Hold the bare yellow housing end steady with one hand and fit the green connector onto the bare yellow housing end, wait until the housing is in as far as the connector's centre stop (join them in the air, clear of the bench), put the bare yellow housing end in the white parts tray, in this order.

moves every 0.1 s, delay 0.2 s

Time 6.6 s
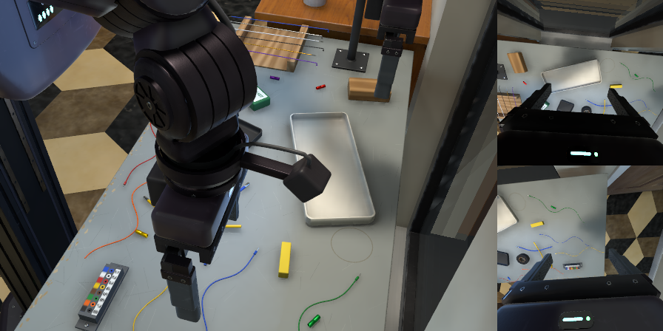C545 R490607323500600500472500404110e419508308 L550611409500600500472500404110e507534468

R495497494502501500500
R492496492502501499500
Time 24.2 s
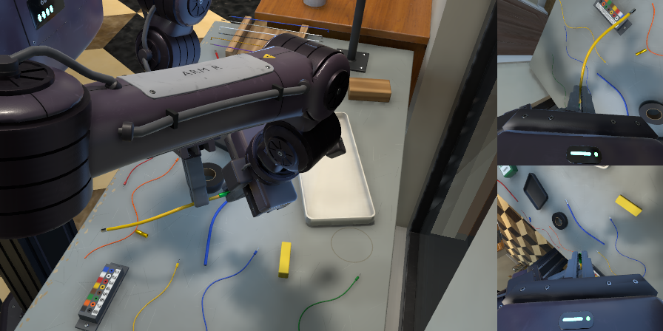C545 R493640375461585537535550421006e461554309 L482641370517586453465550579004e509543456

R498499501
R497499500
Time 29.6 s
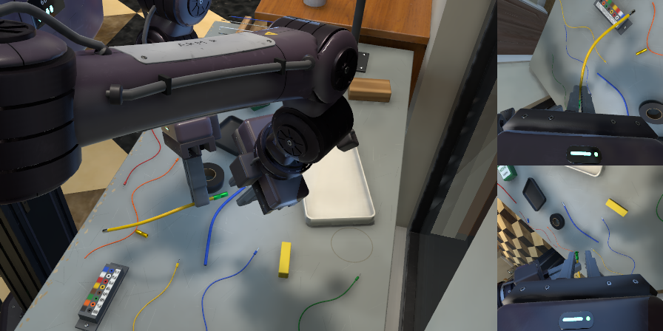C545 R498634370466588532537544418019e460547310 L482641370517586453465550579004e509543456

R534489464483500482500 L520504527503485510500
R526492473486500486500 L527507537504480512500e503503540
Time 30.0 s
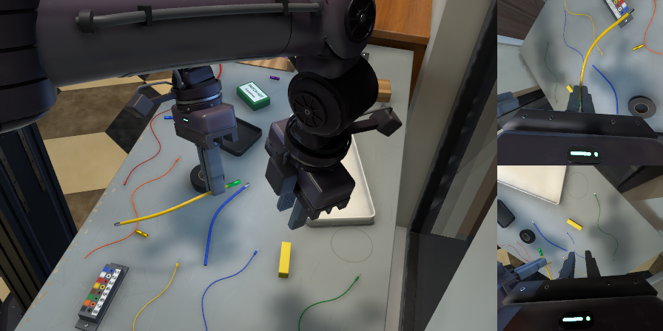C545 R514628354491599509545513411019e458537312 L489642378515590459447543573004e510544463

L533507545506473513500e496505539
R498500500 L533508545507473512500e494502531
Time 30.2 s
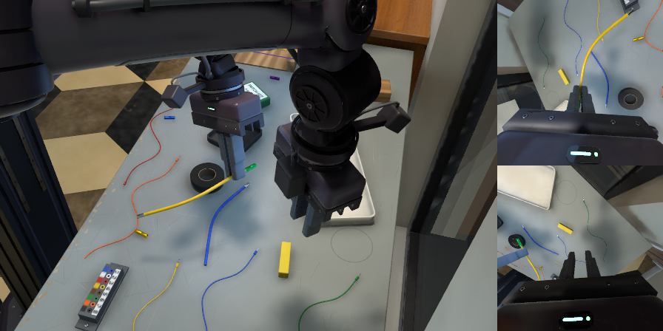C545 R517627351496600504545506411019e458535312 L497644388513593465430534563004e510545473

L533507544507472511500
L534507544507472509500
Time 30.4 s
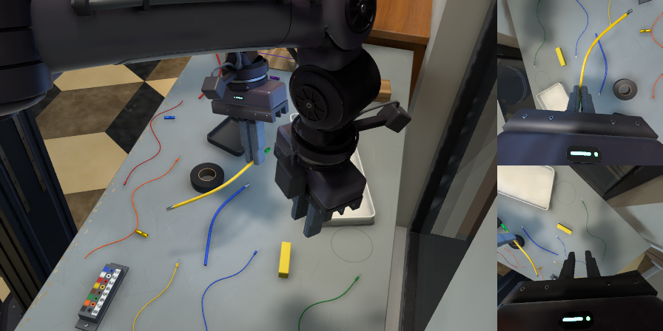C545 R517627351496600504545505411019e458535312 L504646398510595471415523547004e509546482

L534507545507472508500
L533507545508472508500e496503514
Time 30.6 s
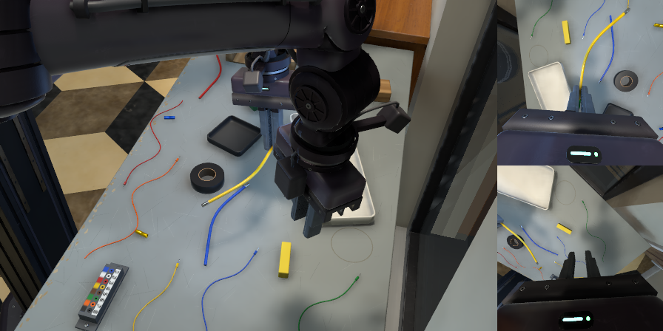C545 R517627351496600504545505411019e458536312 L512647408508597478405514529004e508546488

L533507545508472507500e497501508
L533507544509472505500
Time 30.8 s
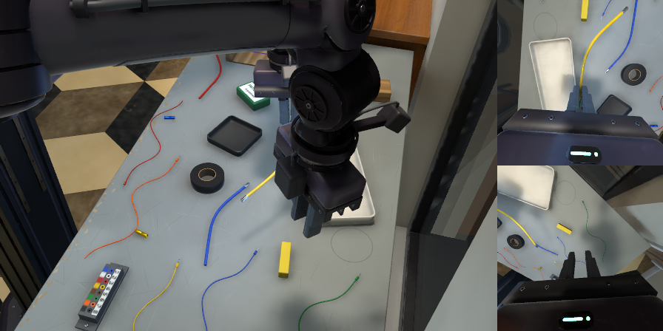C545 R517627351496600504545505411019e458535312 L520649418505599485401506508004e506548494

L529515538508476504500
L520531528506483502500
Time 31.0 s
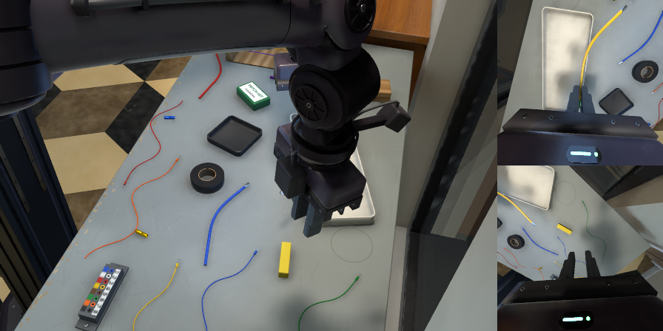C545 R517628351496600504545505411019e458535312 L527651428502600492401501486004e505548496

L511541516504490501500
L504540506e507520488
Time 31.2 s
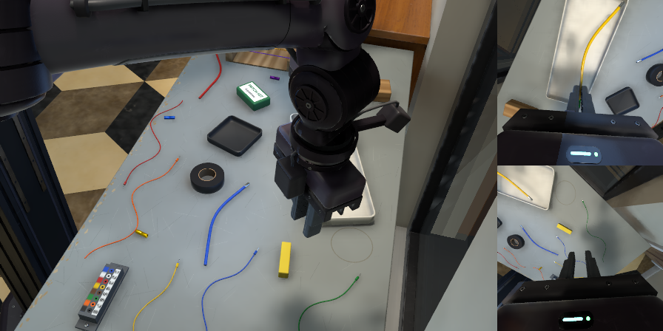C545 R517627351496600504545505411019e458535312 L534656436500600498405499470004e505550497

L500531501500499499500e505516489
L498521499e504511493
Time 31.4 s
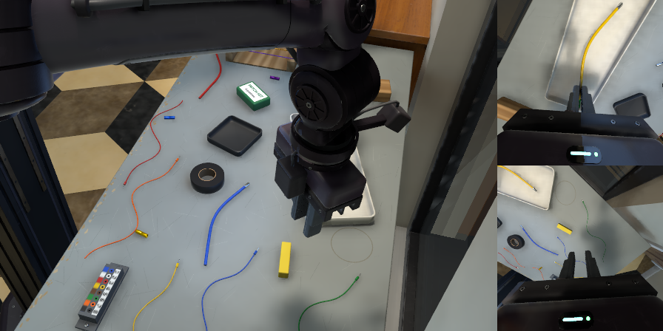C545 R517627351496600504545505411019e458535312 L536665439499600501407499464004e507555495

L498511500
L499504500
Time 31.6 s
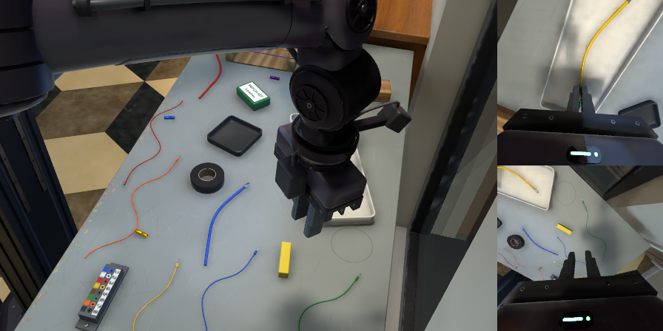C545 R517627351496600504545505411019e458535312 L536672439500600501407500464004e508558493

hold
hold
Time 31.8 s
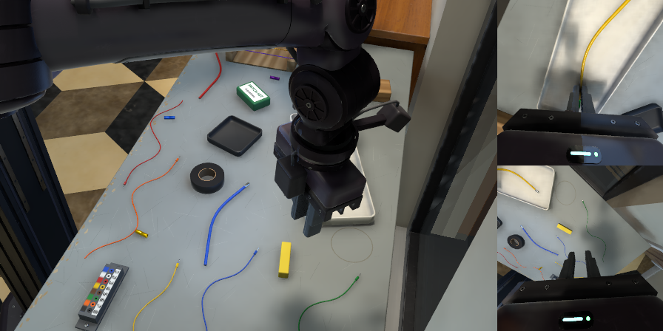C545 R517627351496600504545505411019e458535312 L535674439500600500407500464004e508559492

hold
hold
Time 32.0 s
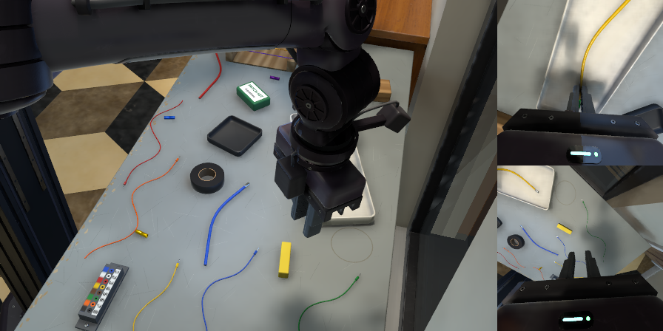C545 R517628351496600504545505411019e458535312 L536674439500600500407500464004e508560492

hold
R498500499 L499498499
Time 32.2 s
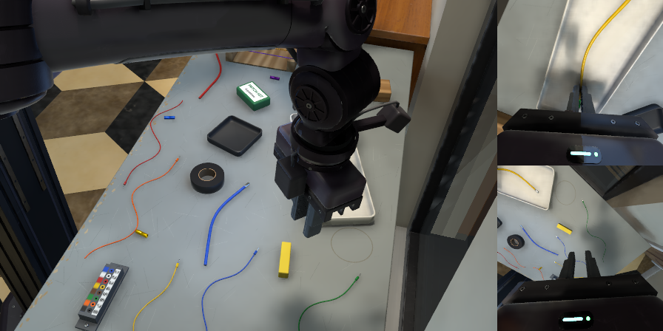C545 R517628351496600504545505411019e458535312 L536674439500600500407500464004e508560492

hold
hold
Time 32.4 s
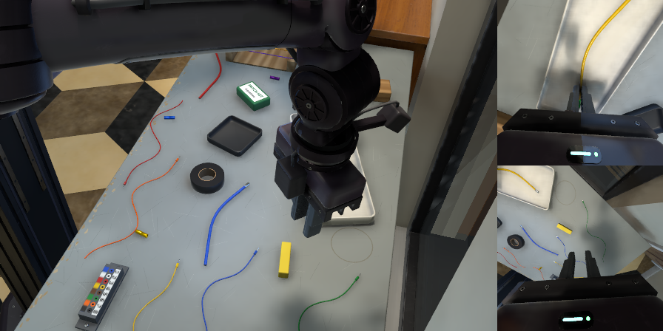C545 R517628351496600504545505411019e458535312 L536674439500600500407500464004e508560492

hold
L499500500500500500515
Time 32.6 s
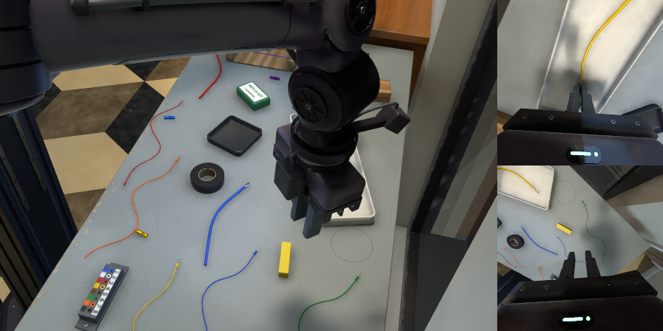C545 R517628351496600504545505411019e458535312 L536674439500600500407500464004e508559492

hold
hold
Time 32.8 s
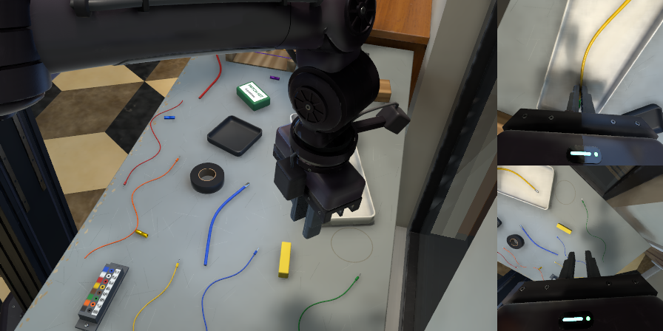C545 R517628351496600504545505411019e458535312 L536674438500600500407500464004e508559492

hold
hold
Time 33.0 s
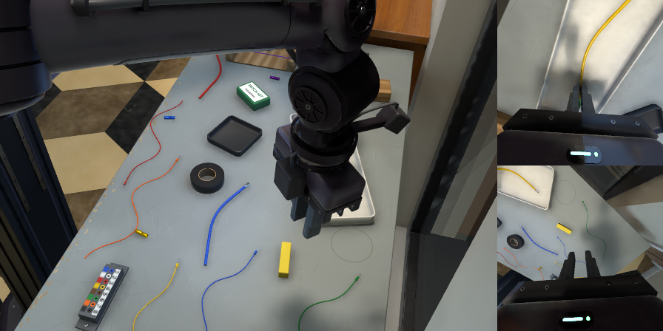C545 R517628351496600504545505411019e458535312 L536674438500600500407500464004e508560492

hold
L499492500
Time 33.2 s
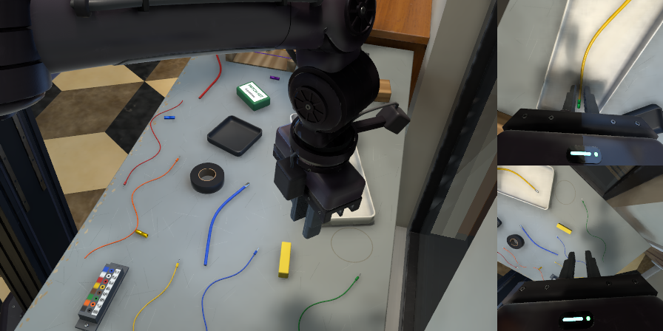C545 R517628351496600504545505411019e458535312 L536674438500600500407500464019e508560492

L499481500
L499468500
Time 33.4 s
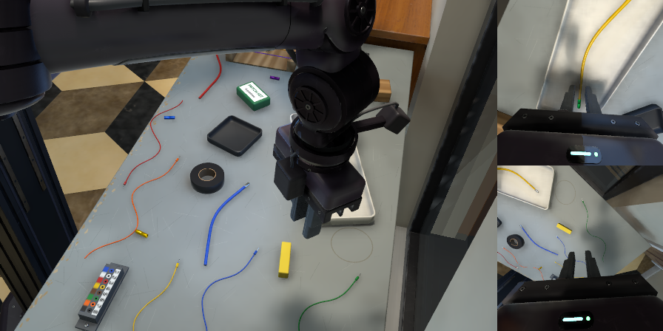C545 R517628351496600504545505411019e458535312 L535673439500600500407500464019e508560492

L498458500
L498458500e495479506
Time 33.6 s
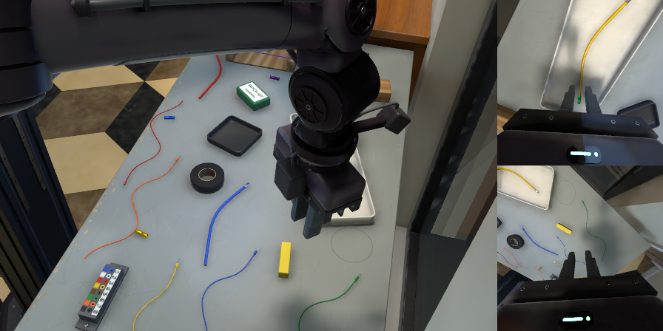C545 R517628351496600504545505411019e458535312 L536668438500600500407500464019e508558493

L499467500e496482503
L499479500
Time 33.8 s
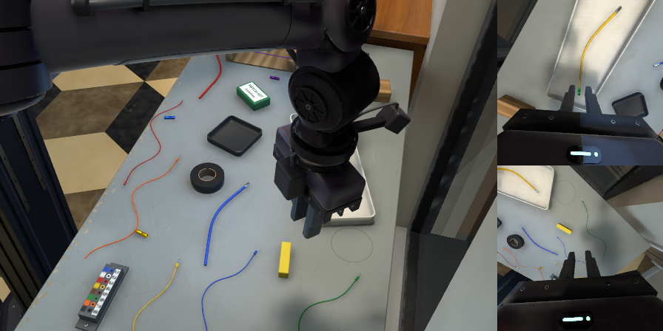C545 R517628351496600504545505411019e458535312 L535658438500600500407500464019e507554496

L500491500
hold
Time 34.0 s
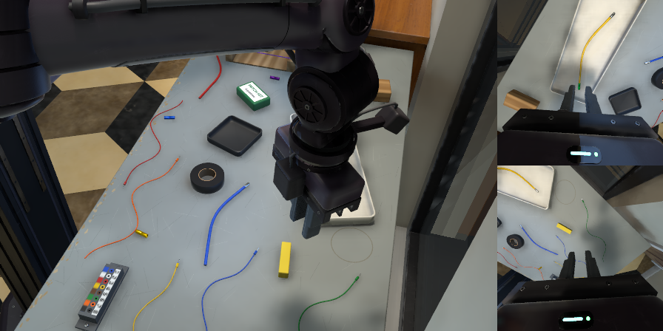C545 R517628351496600504545505411019e458536312 L535652438500600500407500464019e505549497

hold
L498499500
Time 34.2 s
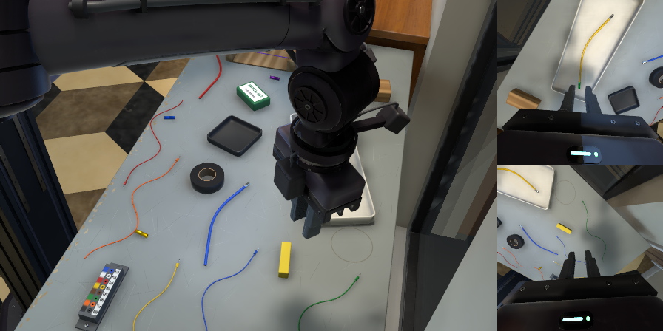C545 R517628350496600504545505411019e458535312 L536651438500600500407500464019e505548498

hold
L499499500
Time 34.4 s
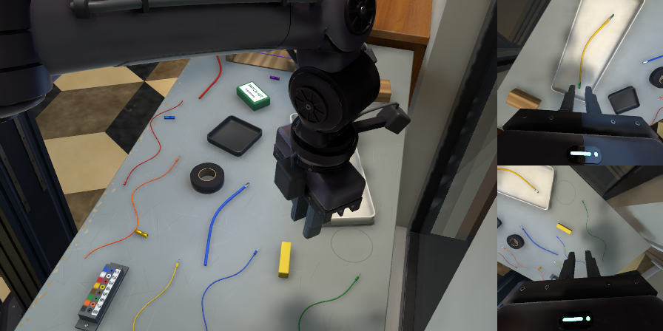C545 R517628351496600504545505411019e458535312 L536651438500600500407500464019e505548498

hold
hold
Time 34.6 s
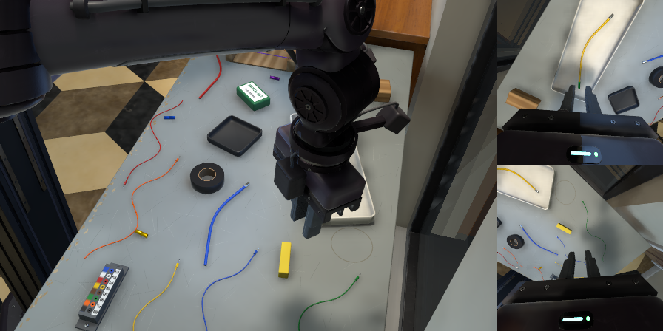C545 R517628351496600504545505411019e458535312 L535651438500600500407500464019e505548498

hold
hold
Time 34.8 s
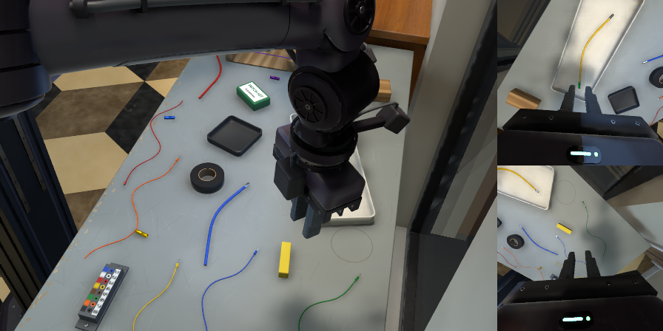C545 R517628351496600504545505411019e458535312 L535651439500600500407500464019e505548498

hold
hold
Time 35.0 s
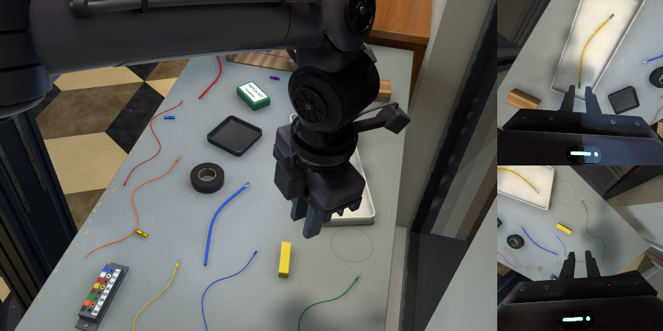C545 R517628351496600504545505411019e458535312 L535651438500600500407500464019e505548498

hold
hold
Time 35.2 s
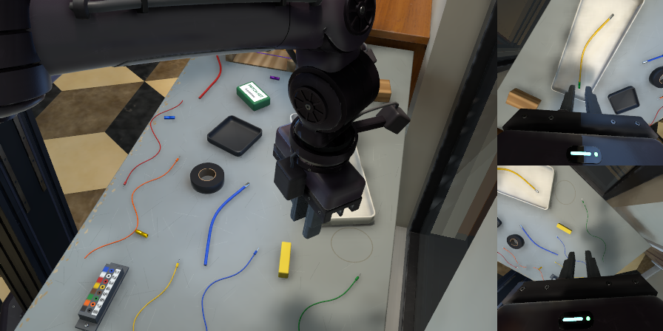C545 R517628351496600504545505411019e458535312 L535651438500600500407500464019e505548498

hold
hold
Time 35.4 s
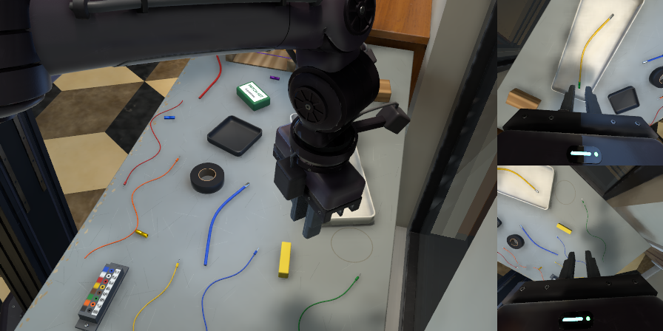C545 R517628351496600504545505411019e458535312 L535651438500600500407500464019e505548498

hold
hold
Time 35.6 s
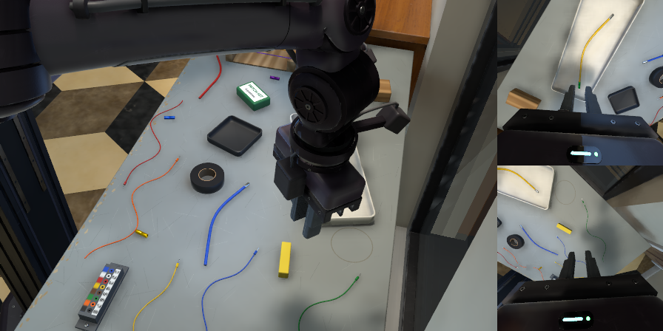C545 R517628351496600504545505411019e458535312 L535651438500600500407500464019e505548498

done
